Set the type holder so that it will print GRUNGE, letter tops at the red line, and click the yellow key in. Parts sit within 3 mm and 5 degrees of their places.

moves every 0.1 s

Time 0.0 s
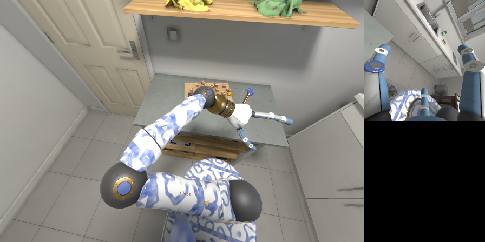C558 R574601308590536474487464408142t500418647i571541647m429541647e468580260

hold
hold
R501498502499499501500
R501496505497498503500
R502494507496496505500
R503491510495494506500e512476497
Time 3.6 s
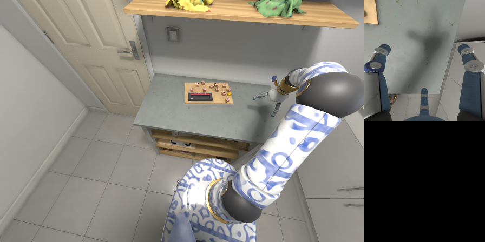C558 R630644376520594528589495455142t500418647i571541647m429541647e576550298

B506507504
B515516510
B523526515
B530533520
B534538523
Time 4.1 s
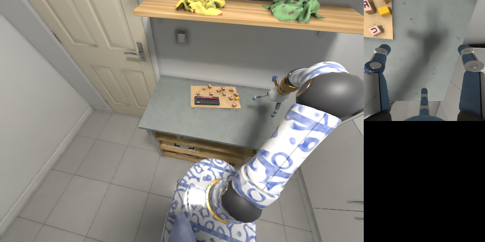C558 R630644376520594528589495455142t500418647i571541647m429541647e576550298

B536540524
B535539523
B531535521
B526529518
B518520513
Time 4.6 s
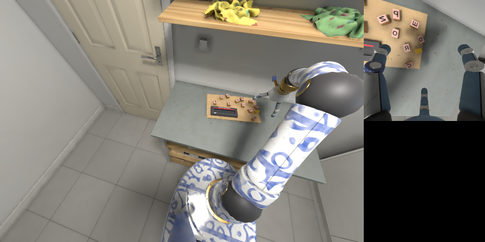C558 R630644376520594528589495455142t500418647i571541647m429541647e576550297

B509510506
hold
hold
hold
hold
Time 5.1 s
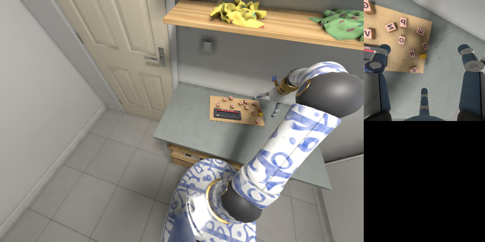C558 R630644376520594528589495455142t500418647i571541647m429541647e576550298

R501500502t500503500i497498500m503498500
R504501505499501499500t500509500i492496500m508496500
R508505512498502497500t500512500i490494500m510494500
R512508520496503495500t500510500i491495500m509495500
R515512524496503495500t500508500i491495500m509495500
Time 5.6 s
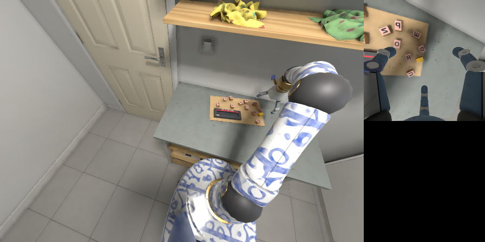C558 R633646381524594524588490453124t500430647i561535647m439535647e576555304

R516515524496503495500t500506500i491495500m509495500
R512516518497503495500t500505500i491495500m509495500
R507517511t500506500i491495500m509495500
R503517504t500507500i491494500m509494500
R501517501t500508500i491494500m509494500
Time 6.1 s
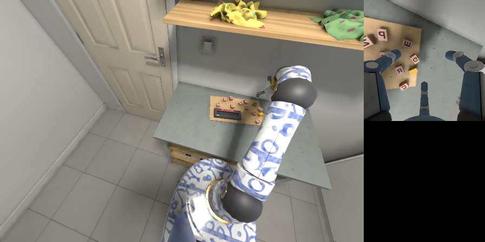C558 R639655389530593519585483450098t500440647i548528647m452528647e578566314

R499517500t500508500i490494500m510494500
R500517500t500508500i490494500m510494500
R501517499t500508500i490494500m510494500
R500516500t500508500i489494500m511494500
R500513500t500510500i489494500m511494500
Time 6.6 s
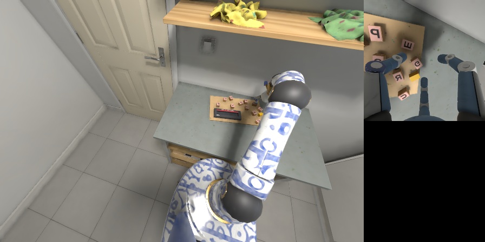C558 R639665389530593519585482450067t500452647i533519647m467519647e578570317

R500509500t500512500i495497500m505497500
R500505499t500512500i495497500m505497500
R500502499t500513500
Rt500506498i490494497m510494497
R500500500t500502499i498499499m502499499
